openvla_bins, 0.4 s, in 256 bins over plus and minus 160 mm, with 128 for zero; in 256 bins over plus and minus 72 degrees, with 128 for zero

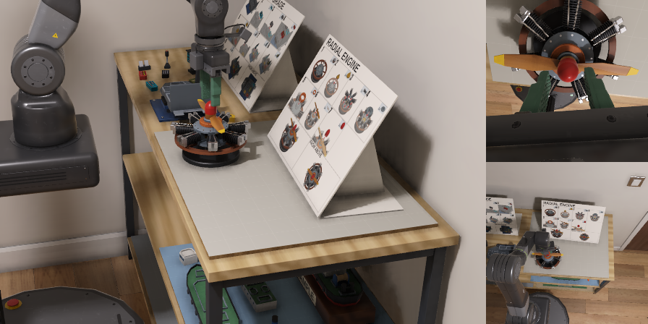R -76 -152 1826, -1 90 44, 48 39 -79, 41. Base. Camera 836, 1 -90 -44

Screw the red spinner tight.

109 108 118 139 138 109 95 128 128 128
